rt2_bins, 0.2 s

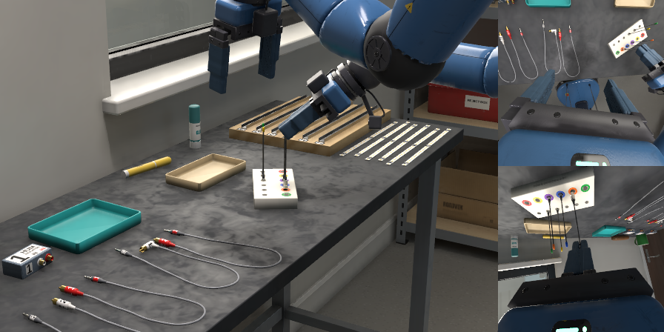R 546 -292 140, 72 28 -63, -36 93 0, 3. L 542 -71 288, 14 -11 -98, -39 -92 5, 94. Camera 62 1073 582, 36 -87 -33, -93 -38 0

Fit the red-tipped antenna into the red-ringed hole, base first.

0 138 122 140 128 128 128 255 128 128 128 128 128 128 0
